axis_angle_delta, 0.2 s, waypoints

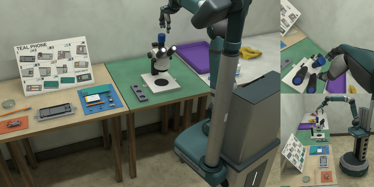R 602 -134 383, 2 0 -100, 96 -27 2, 58, tips 15 10 124, 21 83 125, 4 83 125. Base. Camera -524 818 947, 68 -47 -56, -58 -82 -2

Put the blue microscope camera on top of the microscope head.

position: -2.0 0.6 1.3; rotation: 0.23 0.97 0.04 0.3; gripper: 5.9; thumb: 0.0 0.0 0.0; index: 0.0 0.1 0.0; middle: 0.0 0.1 0.0
base: 0.0 0.0 0.0
